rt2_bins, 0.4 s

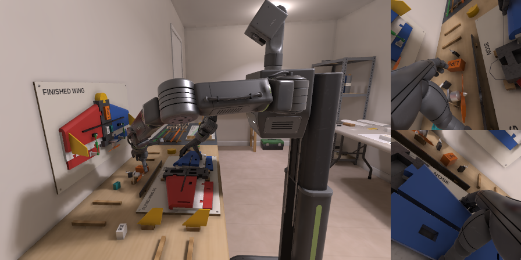R 398 -190 43, 1 7 -100, 99 -11 1, 81, tips 13 -17 99, 17 96 101, 3 94 103, -10 95 100, -24 88 86. L 578 21 89, 0 0 -100, -42 91 0, 81, tips 13 31 89, 17 -110 90, 3 -110 91, -11 -111 89, -26 -104 71. Base. Camera 286 770 426, 8 -97 -23, -100 -8 -3

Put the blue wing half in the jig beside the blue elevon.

0 128 128 124 131 125 128 0 128 128 128 128 128 128 128 128 128 128 128 128 128 128 128 128 128 128 128 128 128 0 128 128 128 128 128 128 128 128 128 128 128 128 128 128 128 128 128 128
